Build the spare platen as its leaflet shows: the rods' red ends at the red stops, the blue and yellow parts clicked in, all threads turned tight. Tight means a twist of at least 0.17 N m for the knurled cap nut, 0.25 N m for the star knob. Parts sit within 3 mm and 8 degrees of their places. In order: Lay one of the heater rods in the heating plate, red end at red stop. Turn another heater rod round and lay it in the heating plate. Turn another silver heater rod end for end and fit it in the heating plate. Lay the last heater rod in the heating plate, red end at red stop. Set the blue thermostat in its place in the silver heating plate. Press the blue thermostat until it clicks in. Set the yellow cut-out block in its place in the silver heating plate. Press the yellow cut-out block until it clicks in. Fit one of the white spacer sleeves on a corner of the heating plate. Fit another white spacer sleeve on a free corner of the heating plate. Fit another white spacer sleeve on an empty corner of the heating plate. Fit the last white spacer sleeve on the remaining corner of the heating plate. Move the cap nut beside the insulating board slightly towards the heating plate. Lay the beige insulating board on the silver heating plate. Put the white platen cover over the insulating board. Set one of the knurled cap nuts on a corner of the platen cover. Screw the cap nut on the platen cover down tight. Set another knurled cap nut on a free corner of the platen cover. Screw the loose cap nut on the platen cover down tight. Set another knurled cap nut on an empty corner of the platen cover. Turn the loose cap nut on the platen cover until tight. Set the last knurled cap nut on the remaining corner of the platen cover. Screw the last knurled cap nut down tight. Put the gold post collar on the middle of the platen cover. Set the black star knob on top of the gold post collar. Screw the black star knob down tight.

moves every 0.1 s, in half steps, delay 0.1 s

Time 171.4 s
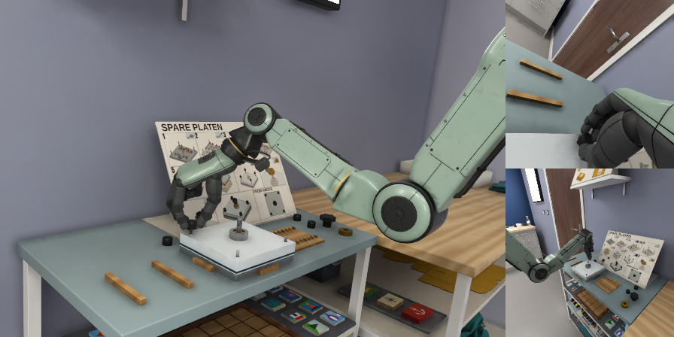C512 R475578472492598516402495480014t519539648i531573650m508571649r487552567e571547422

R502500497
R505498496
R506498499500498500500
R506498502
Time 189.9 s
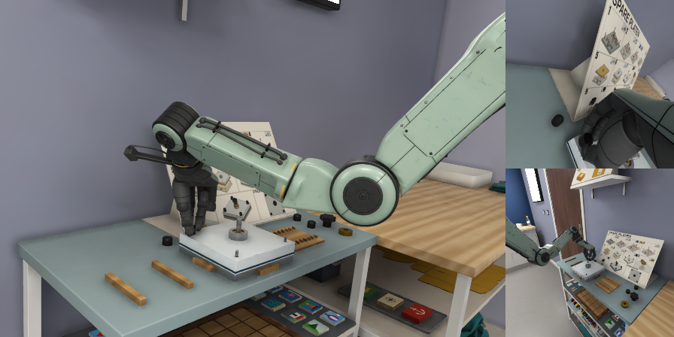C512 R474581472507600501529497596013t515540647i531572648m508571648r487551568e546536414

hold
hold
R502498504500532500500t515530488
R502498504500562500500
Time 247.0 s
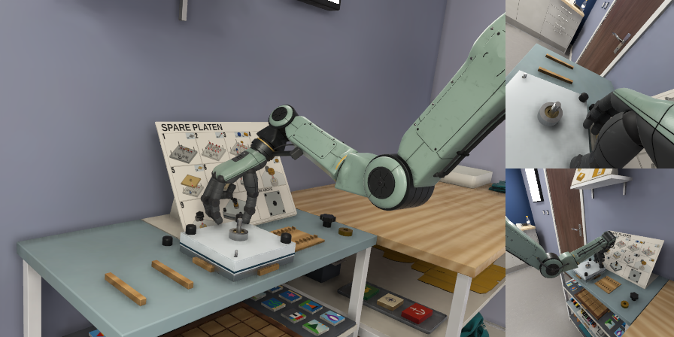C512 R493580493497600499407497464049t527518650i531586650m508586649r487548579e571539441

R479500522t494513498
R489500532t491509499
R503500534t488503499
R517502527t488497500
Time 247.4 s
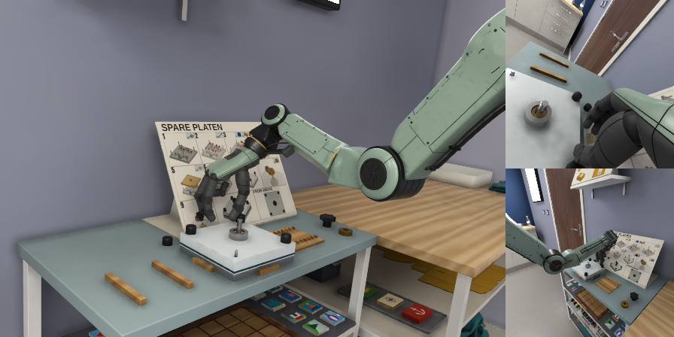C512 R490579497497600499407497464030t523537647i531586650m508586649r487548579e568536445

R526500519t491492501
R530500507t495489502
R531502495t499487502
R524502483t503487502
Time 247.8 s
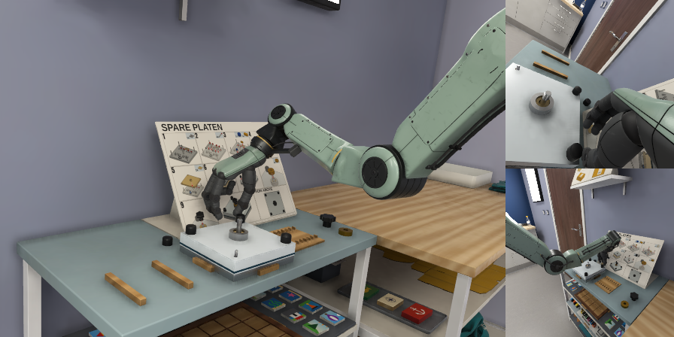C512 R495579500496600499407496464035t510532647i531586650m508586649r487548579e571537445

R516504474t507489502
R505504472t510494502
R492502474t511500501
R481502482t509504500
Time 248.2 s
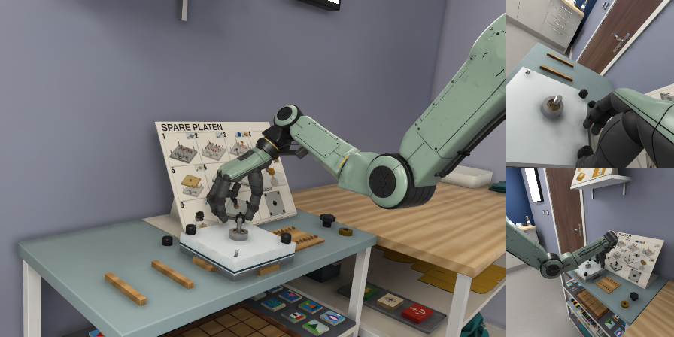C512 R497579494497600499407496464049t518517649i531586650m508586649r487548579e572540441

R475502490t505507500
R473502500t502510499
R473500513t498511499
R481500523t495511499
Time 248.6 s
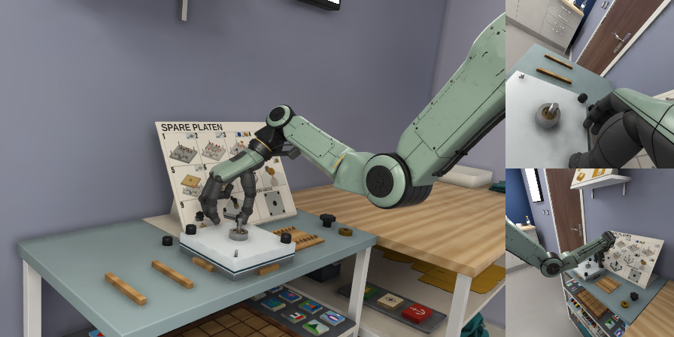C512 R491580494497600498407497464041t530526649i531586650m508586649r487548579e570538442

R489500532t492508499
R503498534t489503500
R519500528t488497500
R527500517t490492501
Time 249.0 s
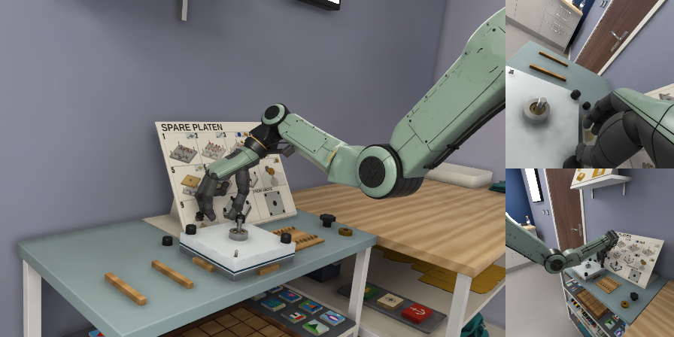C512 R491579499497600499407496464028t520538647i531586650m508586649r487548579e568535446

R531502508t494488501
R531502495t498486502
R525502486t503485502
R517504487t507488502
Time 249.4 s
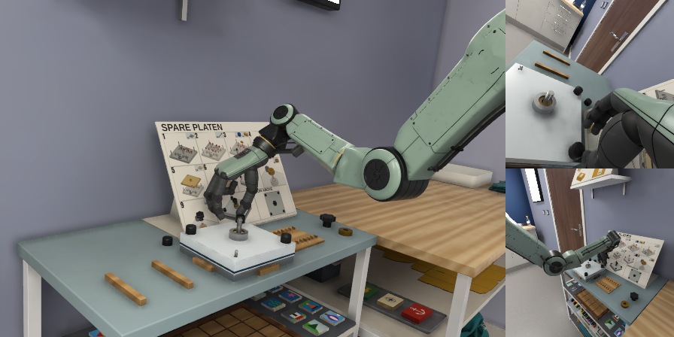C512 R497579498496600499407496463043t511524648i531586650m508586649r487548579e571537444

Rt510494502
Rt508499501
Rt506501501
R501500498t503504500
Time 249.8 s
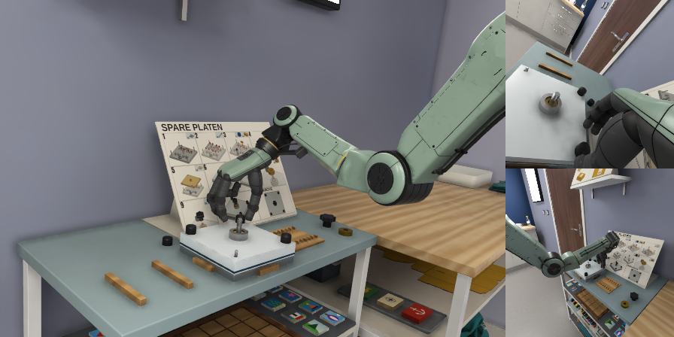C512 R497580498497600499407496464047t520520649i531586650m508586649r487548579e572538444

R501500488t501506500
R496500478t500506499
R489500475t500507499
R481500479t501508499
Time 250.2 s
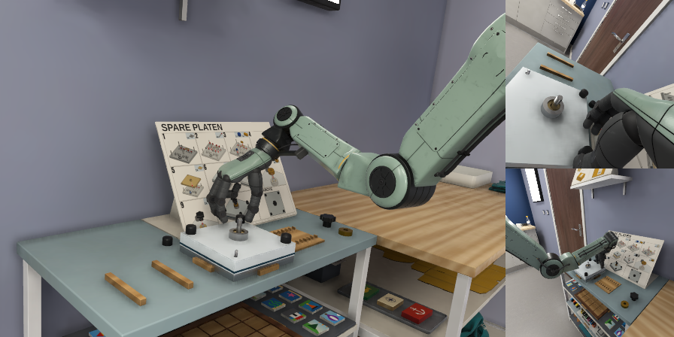C512 R497580494497600499407497464046t521521649i531586650m508586649r487548579e572540441

R471500489t500510499
R468502499
R471500513t496509498
R479500526t494505499
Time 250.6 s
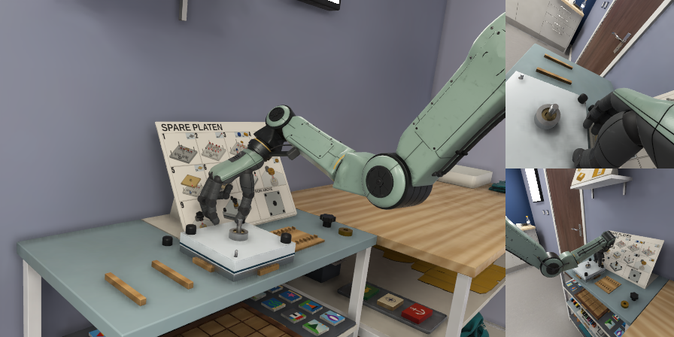C512 R491580493497600499407497464035t524531648i531586650m508586649r487548579e569538442

R492500531t494501499
R508498530t495497500
R518498523t497495501
R525498513t498493501
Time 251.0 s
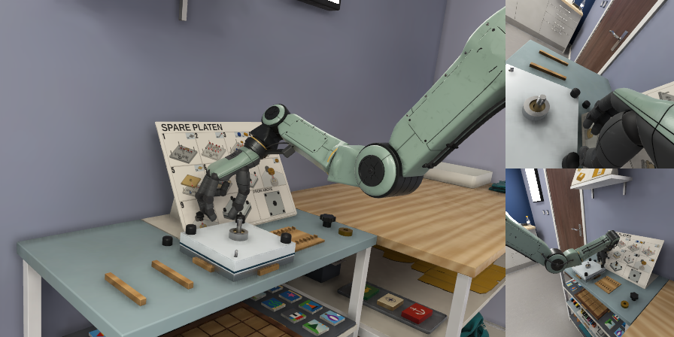C512 R492580500496600499407496464033t516534647i531586650m508586649r487548579e568535446

R528500503t500492501
R529502491t502491502
R524502480t505491502
R515502472t508494502
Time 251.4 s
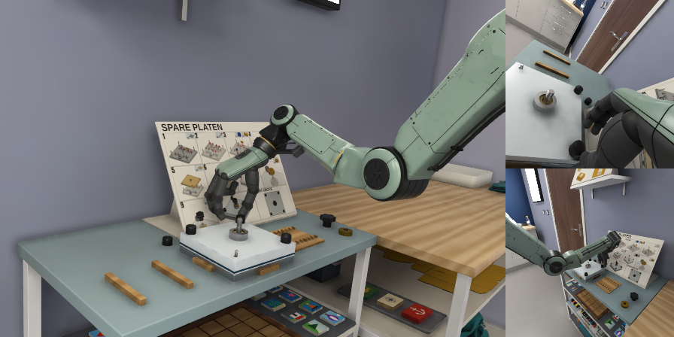C512 R497579499496600499407496464042t513525648i531586650m508586649r487548579e572538444

R503502468t509498501
R489502470t507501500
R478502479t504504500
R471500489
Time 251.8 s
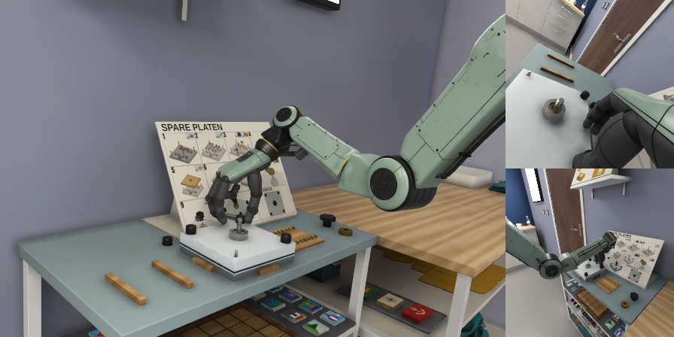C512 R496580493497600499407496464046t523521649i531586650m508586649r487548579e572540440

R472500502t499506499
R473500513t497506499
R480500525t493506499
R491500533t491503499
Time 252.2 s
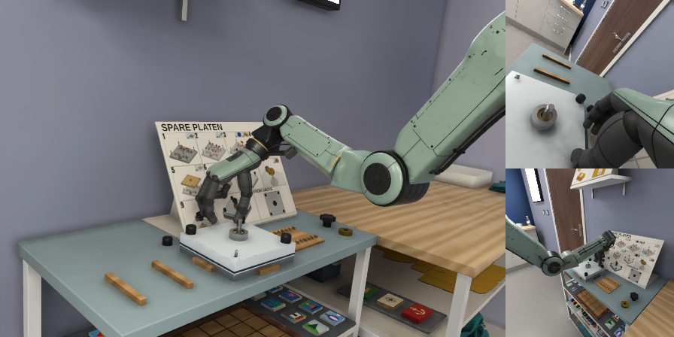C512 R490580494497600498407497464037t527530648i531586650m508586649r487548579e568537443

R507500535t490499500
R519500528t492495500
R528500515t495492501
R532500503t498492501
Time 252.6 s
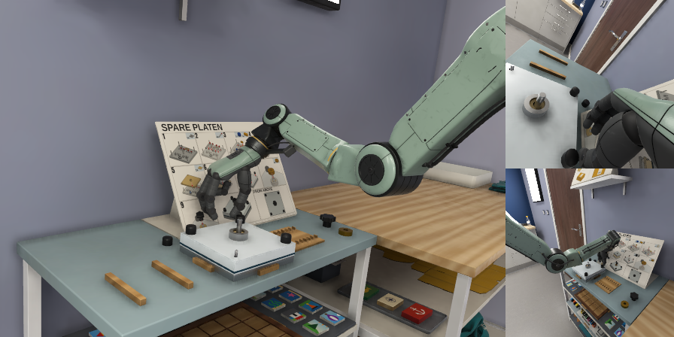C512 R493580500497600499407496464036t515531647i531586650m508586649r487548579e569535446

R529500491t501493501
R522502484t504494501
R515502486t506497501
Rt507500501
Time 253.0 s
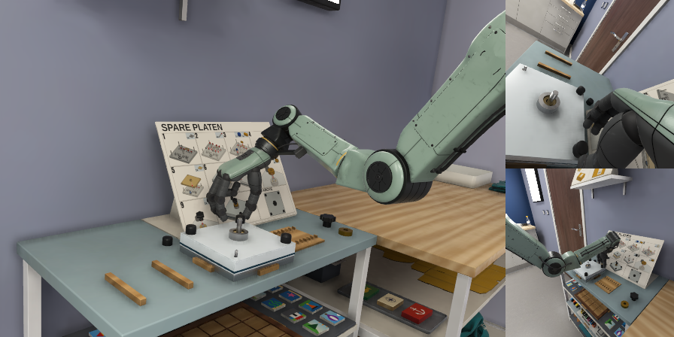C512 R498580498496600499407496464044t516522649i531586650m508586649r487548579e572538444

Rt505502501
Rt504503500
Rt503504500
R508500503t502505499
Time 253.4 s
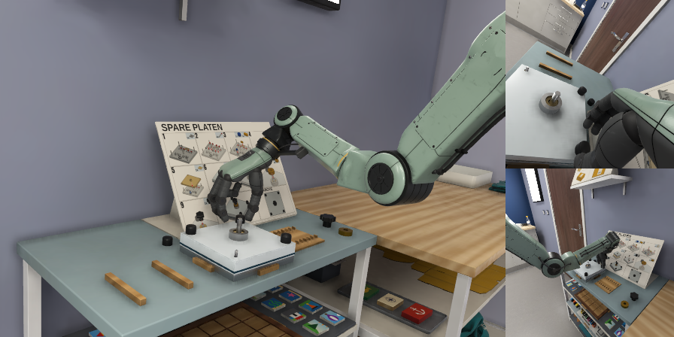C512 R498580498497600499407496464044t520523649i531586650m508586649r487548579e572538444

R514500508t501503499m500499500
R514502505508500503500t499501499i500496500m500496500
R512504501514500505500
R508504499509500504500m500496500
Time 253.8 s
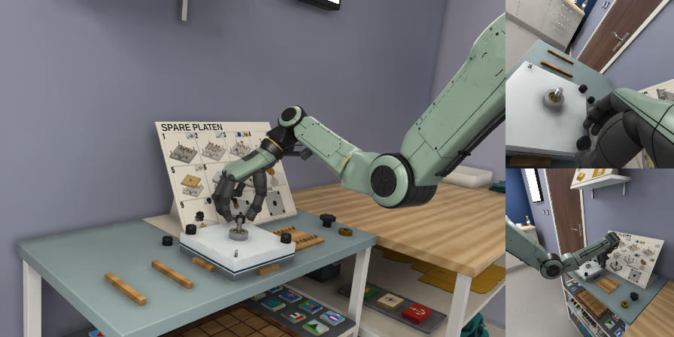C512 R501580499495600504407496463038t520526648i531583650m508583649r487548579e575540441

Ri500496500m500496500
Rm500496500
Ri500496500m500496500
Ri500496500m500496500
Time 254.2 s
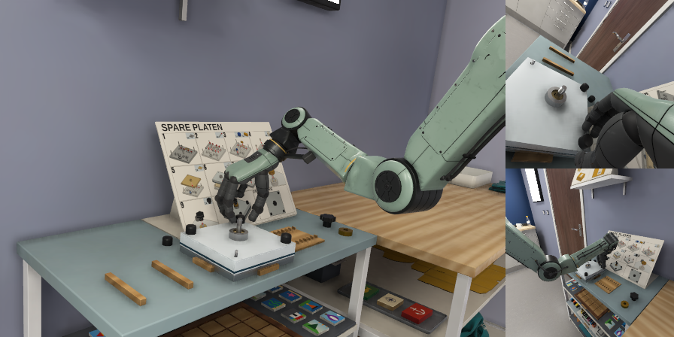C512 R501580499494600505407496463034t520525648i531579650m508578650r487548579e575541441

Ri500496500m500496500
Ri500496500m500496500
R500500500500506500500i500496500m500496500
R500500500500534500500i500496500m500496500
